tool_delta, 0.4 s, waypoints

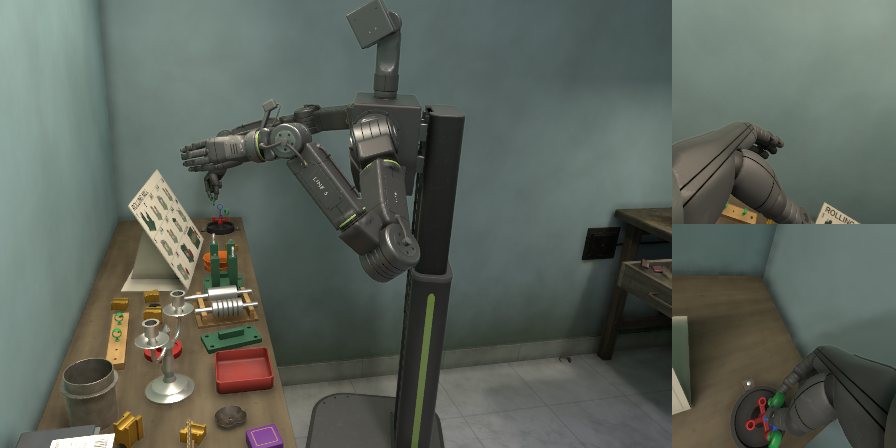R -404 566 1846, 15 93 -33, -68 34 65, 8, tips 13 25 104, 13 53 106, 6 37 57, -8 35 50, -18 34 46. L -258 246 1132, -58 31 76, 79 -1 61, 81, tips 13 10 103, 18 -89 104, 3 -90 105, -11 -90 102, -24 -88 86. Base. Camera 689, 2 33 94, 100 -5 0

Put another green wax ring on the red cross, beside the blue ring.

R499502505499500500492t500505499i501494498m500500501r500500500l500499501 L500500500500500500500
